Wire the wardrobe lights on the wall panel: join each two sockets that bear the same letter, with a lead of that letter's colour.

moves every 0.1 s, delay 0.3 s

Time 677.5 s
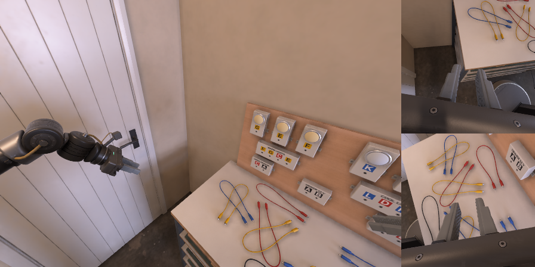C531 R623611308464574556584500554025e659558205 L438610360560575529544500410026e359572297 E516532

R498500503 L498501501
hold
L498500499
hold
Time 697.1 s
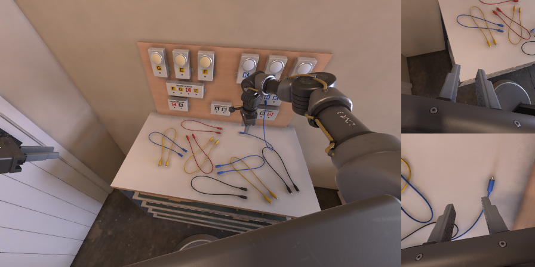C550 R563661394512599501488500599042e581565343 L382604317539574554582500442026e343566222 E487550

R500519518506487482500
R500518512504494491500
R500510507502498498500
hold
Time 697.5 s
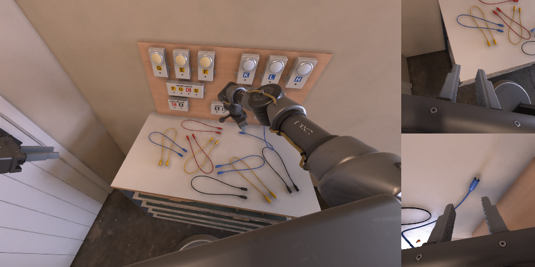C550 R562668402543589516463501593042e553575342 L383604318539574555582500442026e343566222 E487550

hold
hold
hold
hold
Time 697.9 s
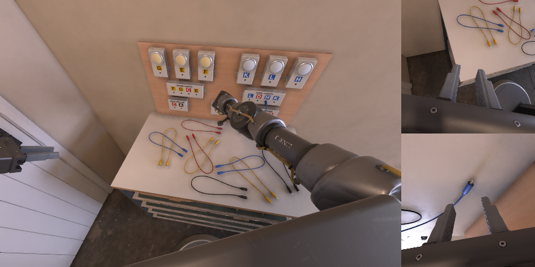C550 R562671405546587520460500592042e541586336 L383604318539574554582500442026e343566222 E487550

R502499501
R504498503
R508496505e507494504
R510495505e509492506
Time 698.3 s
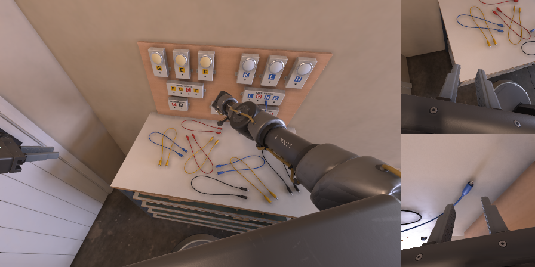C550 R562671405546587520460500592042e541586336 L383604318539574554582500442026e343566222 E487550

R510495504e508494504
R507497503
hold
hold
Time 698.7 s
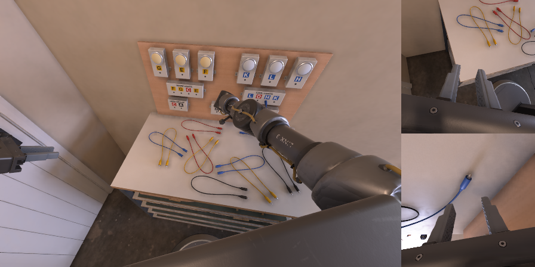C550 R565669406546587520460500592042e543584337 L382604318539574555582500442026e343566222 E487550

R500499500
hold
hold
R500502500 L500502500
R500509500e500508500 L500508500e500509500
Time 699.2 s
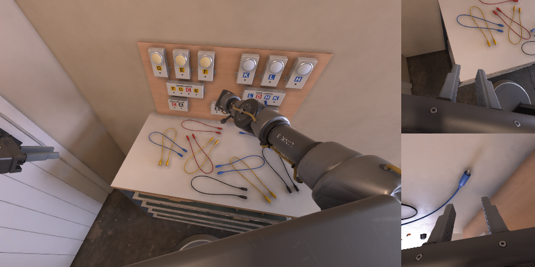C550 R566669407546587520460500592042e544584337 L383604318539574554582500442026e343566222 E487550

R500518499e500518500 L500517500e500517500
R500525500e499526499 L500525500e500524500
R500528501e498529497 L500527500e500524499
R500526501e498528498 L500526500e500524499
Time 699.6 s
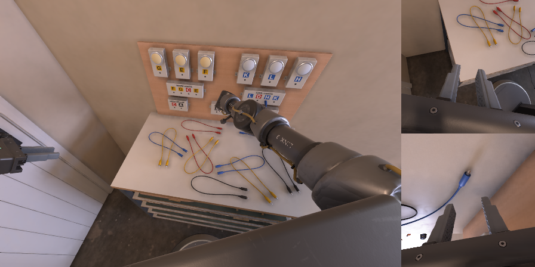C550 R566670407546587520460500592042e543585337 L382604318539574555582500442026e343566222 E487550

R500521500e501521501 L500522500e500524501
R500513500e503511504 L501513500e500519502
Re503503503
hold
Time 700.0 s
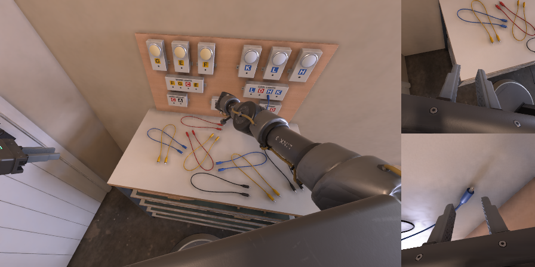C550 R566670407546587520460500592042e543586336 L382605317539574554582500442026e343566221 E487550

hold
hold
hold
R500500500500500500460
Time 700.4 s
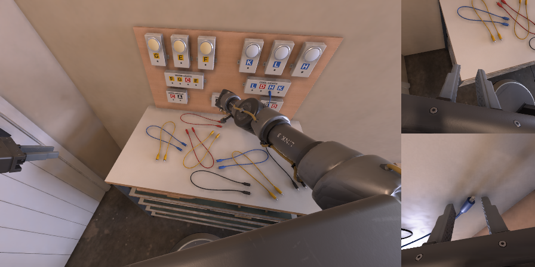C550 R566669407546587520460500592042e544584337 L383604318539574555582500442026e343566222 E487550

R500500500500500500460 L500500500
R501500500500500500460
R501500500500500500470
hold
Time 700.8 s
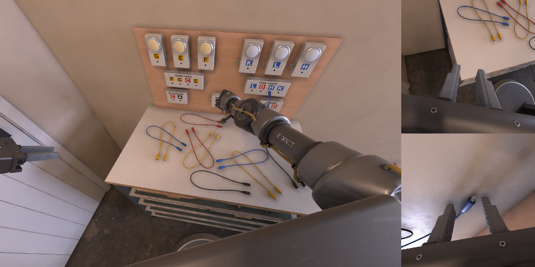C550 R566669407546587520460500592037e544584337 L383604318539574554582500442026e343566222 E487550

hold
R501502500500500500500
hold
hold
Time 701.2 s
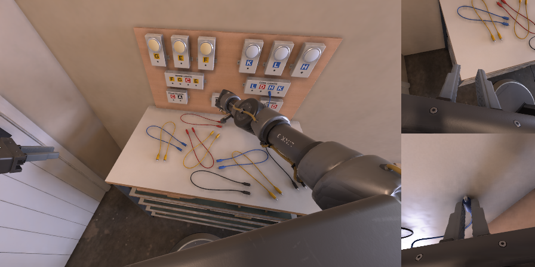C550 R566668407546587520460500592012e544584338 L383604318539574555582500442026e343566222 E487550

hold
hold
hold
hold
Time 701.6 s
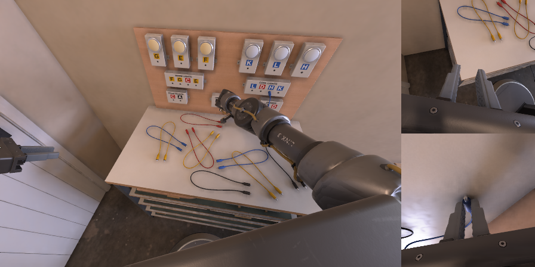C550 R566668407546587520460500592012e544583338 L383604318539574555582500442026e343566222 E487550

R501500500e500500499 L500498500
R501494500e500494499 L500492500e500492500
R501485500e500485500 L500483500e500484500
R500475500e503474502 L501475500e500478501
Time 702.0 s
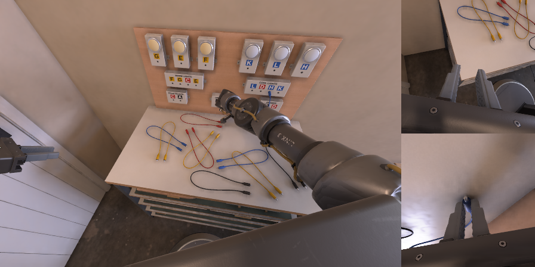C550 R566668407546587520460500592012e544583338 L383604318539574555582500442026e343566222 E487550

R500471499e506467505 L501472499e500476502
R500472499e506468504 L501473499e500477501
R500478499e500477500 L500478500e500477500
R500486500e493490494 L500486501e500480499
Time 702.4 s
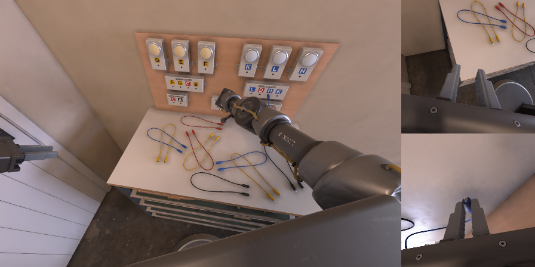C550 R566668407546586520460500592012e544584338 L383603318539574555582500442026e343566222 E487550

Re493499495
hold
hold
hold
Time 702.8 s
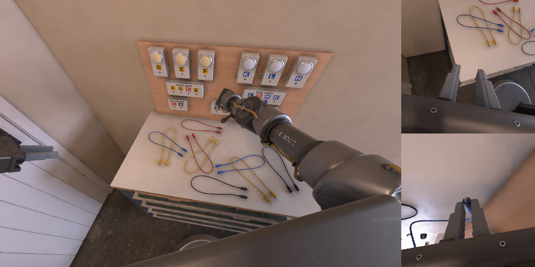C550 R566669407546587520461500592012e544583338 L382604318539574555582500442026e343566222 E487550

R501499500
hold
R499500498
R494502493500501500500
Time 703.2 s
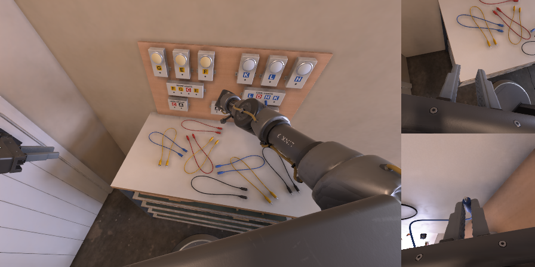C550 R566669407546587520460500592012e544584337 L383604318539574554582500442026e343566222 E487550

R488504486500502500500
R480505477500503500500
R474506470500504500500
R470507465500505500500
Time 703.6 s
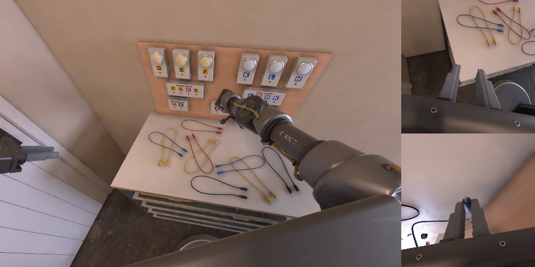C550 R565669405546586519461500592012e545582338 L383604318539574555582500442026e343566222 E487550

R469507464500506500500
R469507465499505500500
R470508465499505500500
R470509465499505500500
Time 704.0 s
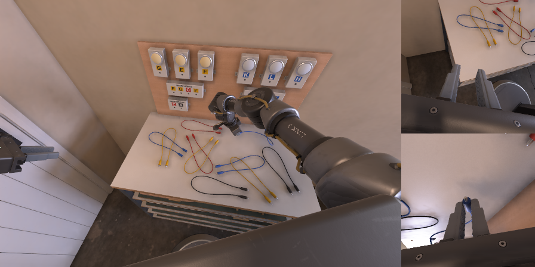C550 R555672394547586517466500594012e549577341 L383604318539574554582500442026e343566222 E487550

R471510466500505500500
R472515468500505500500
R478519474500504500500
R488519485
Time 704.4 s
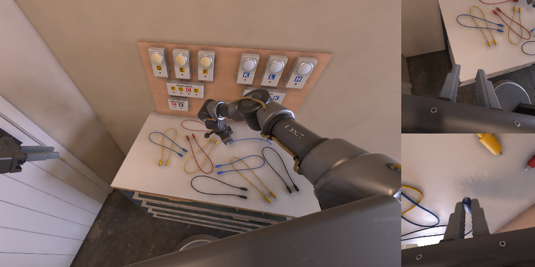C550 R543675380548586514473500596012e545578340 L383604318539574554582500442026e343566222 E487550

R496516495500501500514
R500509500
hold
hold
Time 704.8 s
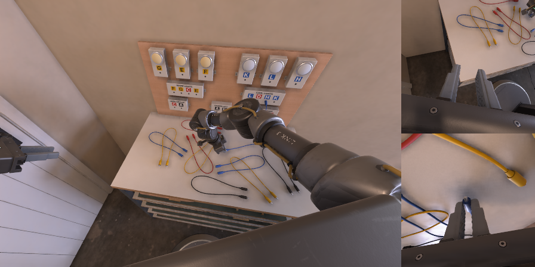C550 R536682372549586512477500597012e539583336 L383604318539574555582500442026e343566222 E487550

hold
hold
R500498500
R501491500
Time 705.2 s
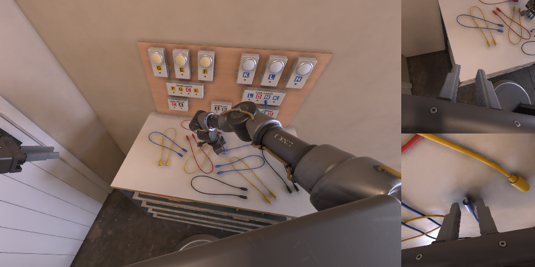C550 R535683371549586512477500597026e537585335 L383604318539574555582500442026e343566222 E487550

R501485500499500504500
R503480501497500514500
R504481500494500525500
R505486501492500534500
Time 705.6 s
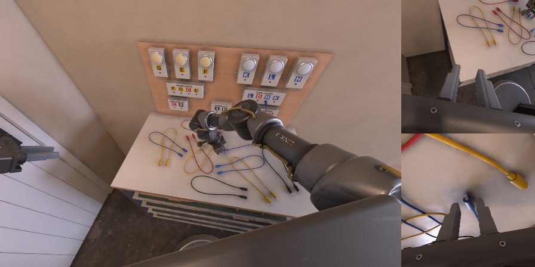C550 R535681372549586512477500597026e538585336 L383604318539574554582500442026e343566222 E487550

R505492500490500539500
R505494501490500541500
R503493501491500541500
R503492501491500540500
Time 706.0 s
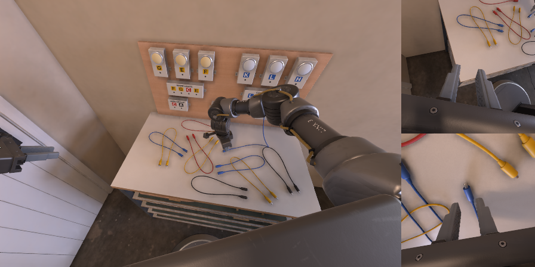C550 R537675372517598504477500597026e563575342 L383604318539574554582500442026e343566222 E487550

R503491502492500537500
R504492502494500529500
R503495501496500520500
R502498500
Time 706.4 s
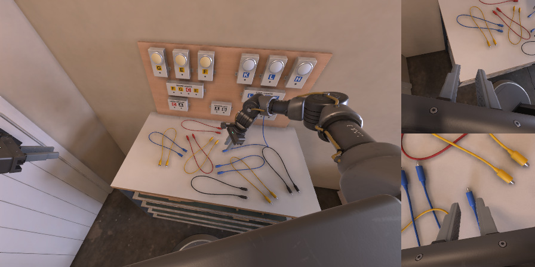C550 R538672372460591490477500597026e598578335 L383604318539574555582500442026e343566222 E487550

R500499500
hold
hold
hold
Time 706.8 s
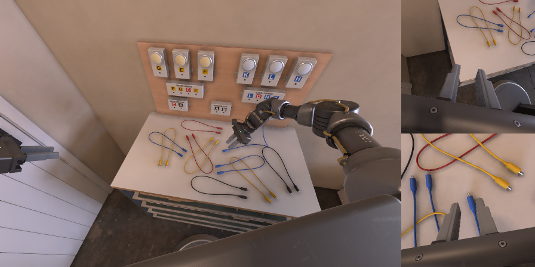C550 R539671372445582487477500597026e601580332 L382604318539574554582500442026e343566222 E487550

hold
hold
R501501500
hold
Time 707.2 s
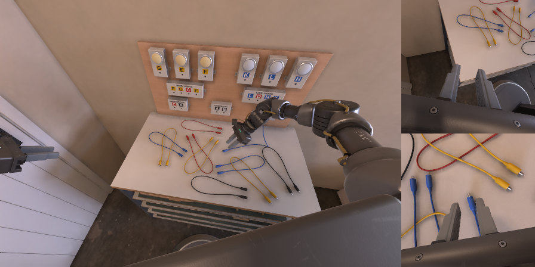C550 R539671372445582487477500597026e602580332 L383604318539574555582500442026e343566222 E487550

hold
hold
R496508500500497501500
R493517500500494501500
R492526500499493501500
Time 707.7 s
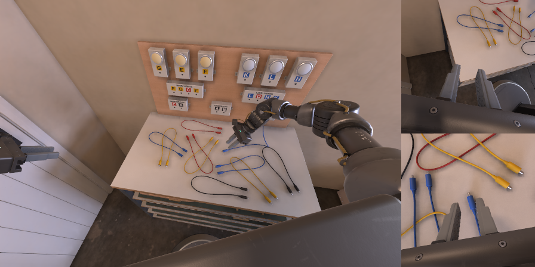C550 R539671372445582487477500597026e602580332 L383604318539574555582500442026e343566222 E487550

R494528500500494500500
R497524500
R499516499
R501507500
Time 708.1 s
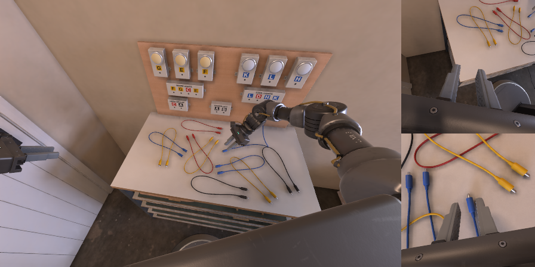C550 R537677372445582483471500596026e595583334 L383604318539574555582500442026e343566222 E487550

R501503500500500500475
hold
hold
hold
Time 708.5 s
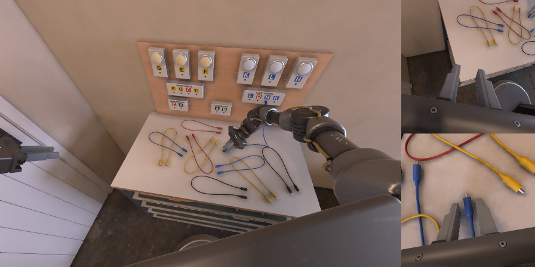C550 R536684372445582482468500595026e588588334 L383604318539574554582500442026e343566222 E487550

hold
hold
hold
hold
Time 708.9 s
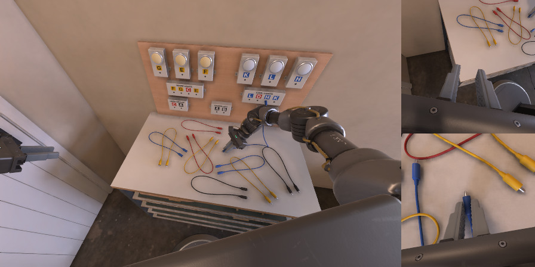C550 R536684372445582482468500595012e588588335 L383604318539574554582500442026e343566222 E487550

R499499500
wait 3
R500489500
R502477500500501500500
R510460502500508499500e540474496
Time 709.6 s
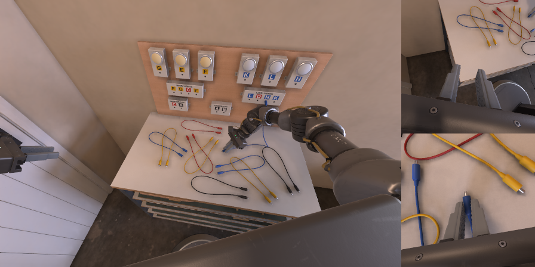C550 R536684372445582482468500595012e588588335 L383604318539574554582500442026e343566222 E487550

R520450503500515499500e556469487
R533445505500524498500
R540448507500530498500
R544450508500533498500
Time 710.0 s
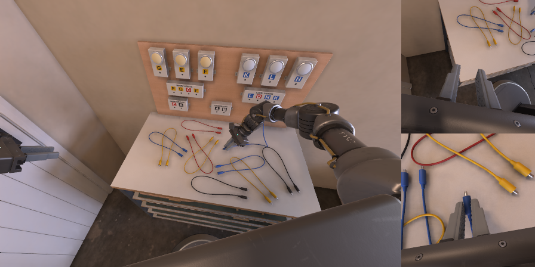C550 R537676373445582484472500596012e596583334 L383604318539574554582500442026e343566221 E487550

R545451508499533498500
R546451508499533498500 L499500500
R545451507499533498500
R546451507499534499500
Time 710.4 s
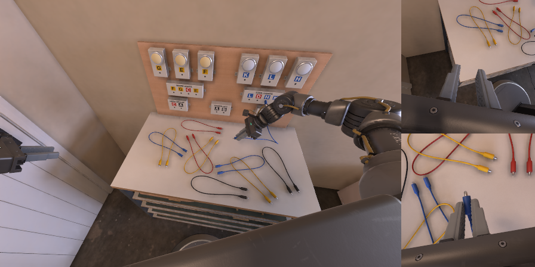C550 R551655376446584505509500600012e620572324 L382604318539574555582500442026e343566222 E487550

R547450507500534500500
R547451507501534501500
R547450507501534501500
R547451507502534502500
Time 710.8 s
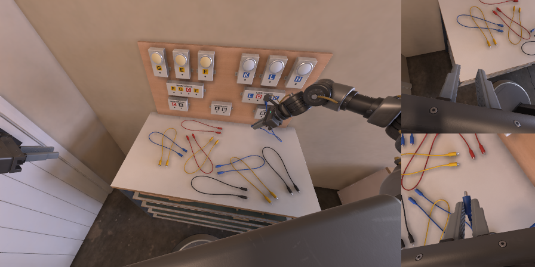C550 R570636378456585527552500585012e636563311 L383604318539574554582500442026e343566222 E487550

R547451508502534502500
R547453512503535501500
R547456519503536501500e499485503
R539472534502535500500e487489522 Le500499499
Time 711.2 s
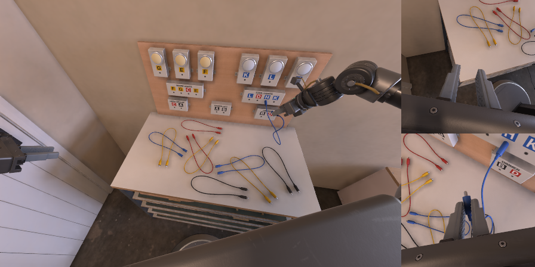C550 R591614382474584548588500548012e645554298 L382604318539574555582500442026e343566222 E487550

R528490547501531500500e476494537
R516503545500523499500
R508505534500515499500
R503504516500507499500
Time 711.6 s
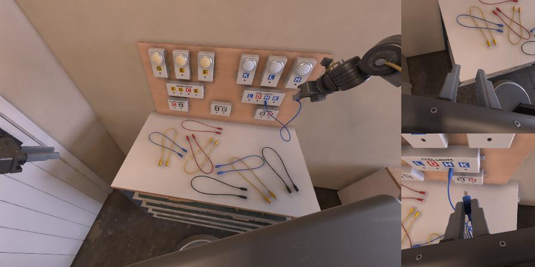C550 R606600389494582558600501509012e644551300 L382604318539574555582500442026e343566222 E487550

R501501504
hold
R500500499500500500500
R499501501
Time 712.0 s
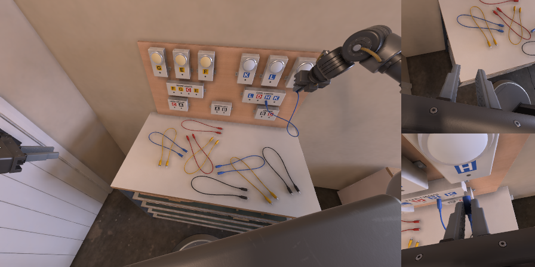C550 R611601401509582557599500485012e637550310 L383604317539575554582500442026e343566221 E487550

hold
hold
hold
R501499500
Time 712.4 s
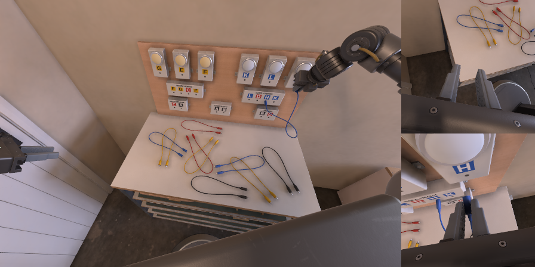C550 R611601402509582557599500484012e636550312 L382604318539574555582500442026e343566222 E487550

R503500503
R504500505
R504501506
R503500505
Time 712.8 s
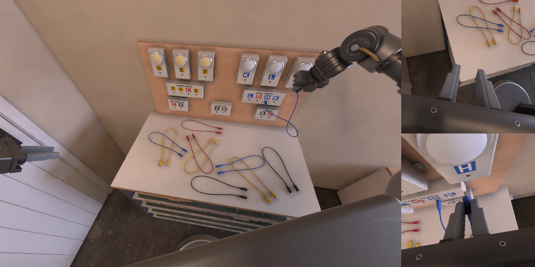C550 R611601402509582557599500485012e636550312 L382604318539574555582500442026e343566222 E487550

R503500504
R503499504
R503500505
R502500506
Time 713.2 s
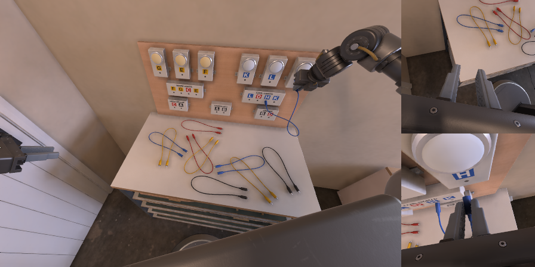C550 R612601404509582557599500485012e636550312 L382604317539574554582500442026e343566221 E487550

R501500507
R500500506
R501499506
R501499506
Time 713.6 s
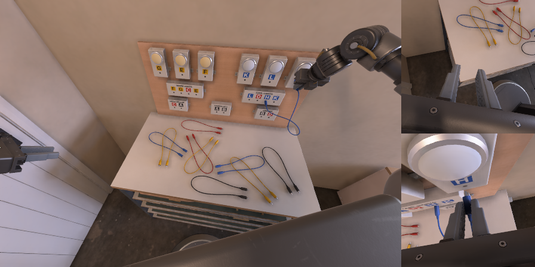C550 R614601406509582557599500485012e635550313 L382604318539574555582500442026e343566222 E487550

R502499507
R501500508
R501501509
R500501510
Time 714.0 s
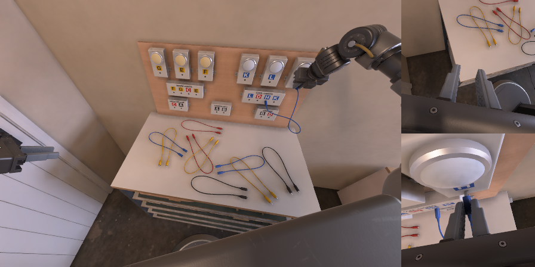C550 R614601409509582557599500485012e633550316 L383604318539574555582500442026e343566222 E487550

R501501511
R501501513
R501501513
R501501514
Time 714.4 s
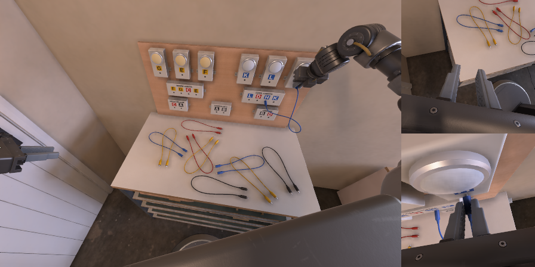C549 R614601410509582556599500485011e632550317 L383604318539574555582500442026e343566223 E487550

R502501516
R502501517
R501504505500500500500
hold
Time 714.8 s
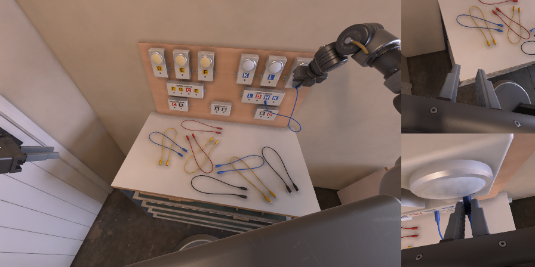C549 R615601412509583555599499485011e631550319 L383604318539574555582500442026e343566223 E487550

hold
R500504504
hold
R500504504
